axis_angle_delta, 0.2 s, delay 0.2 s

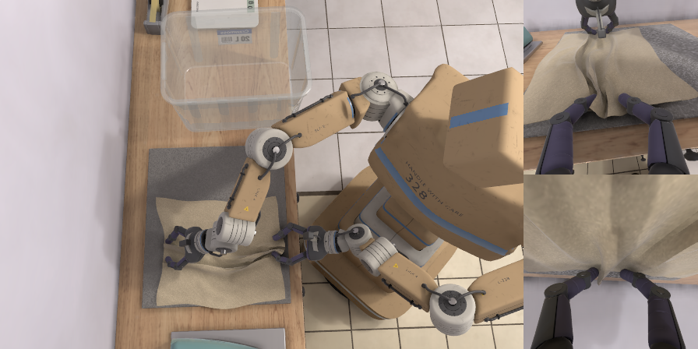R 631 -440 22, 50 -49 -72, 70 72 -1, 31, tips 0 -26 146, 0 21 146. L 417 -237 19, 57 -67 -47, -76 -65 -1, 28, tips 0 19 145, 0 -25 147. Camera 623 -108 1328, -24 -22 -95, -68 73 0

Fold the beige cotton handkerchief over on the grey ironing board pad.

right position: 0.0 0.1 -0.4; rotation: 0.99 0.06 0.09 0.6; gripper: 1.8; thumb: 0.0 0.9 -0.2; index: 0.0 -0.9 -0.2
left position: -0.3 -0.2 -0.5; rotation: 0.34 0.39 -0.86 1.1; gripper: 1.3; thumb: 0.0 -0.5 -0.1; index: 0.0 1.5 -0.5
